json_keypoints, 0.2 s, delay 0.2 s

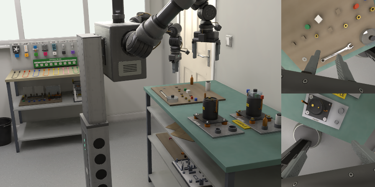R 390 -301 392, 0 0 -100, 50 -87 0, 110. L 551 366 180, 0 0 -100, -76 -65 0, 39. Base. Camera -426 -1659 666, 32 91 -28, 94 -34 -3
{"right": {"points": [389.3, -300.9, 512.1, 357.2, -244.6, 392.0, 421.9, -357.3, 392.2]}, "left": {"points": [551.3, 365.8, 299.5, 528.9, 347.0, 179.5, 573.3, 385.4, 179.5]}, "base": [0.0, 0.0, 0.000]}

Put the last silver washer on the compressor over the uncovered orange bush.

{"right": {"points": [389.2, -300.7, 512.1, 357.1, -244.4, 392.0, 421.7, -357.2, 392.2]}, "left": {"points": [550.1, 422.9, 262.3, 533.2, 399.0, 142.3, 566.3, 447.4, 142.3]}}
